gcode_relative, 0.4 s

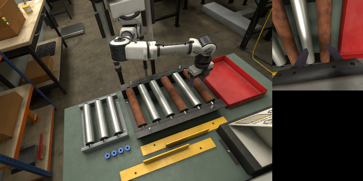R 686 214 146, 0 0 -100, -15 99 0, 64. Base. Camera 1137 -170 768, -65 8 -76, 28 95 -15

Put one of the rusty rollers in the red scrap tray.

G91 G1 X-22.2 Y24.6 Z-0.4 A-0.1 B0.1 C-6.7 S63.8
